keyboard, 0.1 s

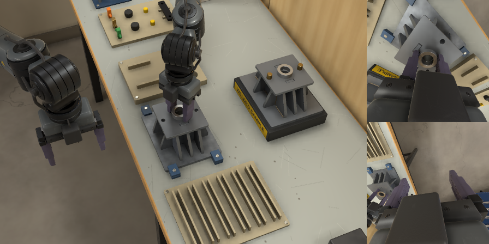R -224 824 593, 0 100 0, -93 0 -37, 94. L -14 972 821, -1 100 -2, -78 1 62, 41. Base. Camera 1070, 0 78 63, 100 1 0

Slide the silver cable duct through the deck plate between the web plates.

L> f1 x10
